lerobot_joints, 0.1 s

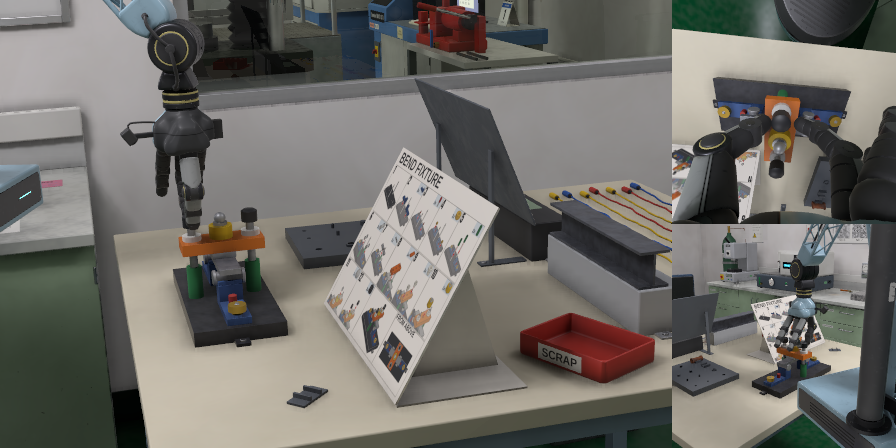R joints 12 13 13 129 -5 38 -109, 531 -6 177, 0 0 -100, -40 92 0, 30, tips 0 -30 176, 30 124 157, 0 24 177, -30 124 157. Torso joints 474. Base. Camera 1010 -1708 642, -13 95 -27, 99 12 -4
{"j1.pos": 12.4, "j2.pos": 13.4, "j3.pos": 13.0, "j4.pos": 129.1, "j5.pos": -5.3, "j6.pos": 38.1, "j7.pos": -108.9, "grip.pos": 20, "thumb_x.pos": 0.0, "thumb_y.pos": -29.5, "thumb_z.pos": 176.2, "index_x.pos": 30.3, "index_y.pos": 124.4, "index_z.pos": 157.1, "middle_x.pos": 0.0, "middle_y.pos": 24.1, "middle_z.pos": 177.5, "ring_x.pos": -30.3, "ring_y.pos": 124.2, "ring_z.pos": 157.3, "t1.pos": 473.9, "forward.pos": 0.0, "left.pos": 0.0, "turn_left.pos": 0.0}

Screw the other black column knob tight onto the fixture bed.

{"j1.pos": 15.8, "j2.pos": 14.1, "j3.pos": 16.5, "j4.pos": 129.4, "j5.pos": -7.0, "j6.pos": 37.3, "j7.pos": -126.4, "grip.pos": 18, "thumb_x.pos": 0.0, "thumb_y.pos": -26.5, "thumb_z.pos": 175.2, "index_x.pos": 30.3, "index_y.pos": 124.5, "index_z.pos": 157.1, "middle_x.pos": 0.0, "middle_y.pos": 23.8, "middle_z.pos": 177.2, "ring_x.pos": -30.3, "ring_y.pos": 123.6, "ring_z.pos": 157.0, "t1.pos": 473.9, "forward.pos": -0.1, "left.pos": 0.0, "turn_left.pos": 0.0}
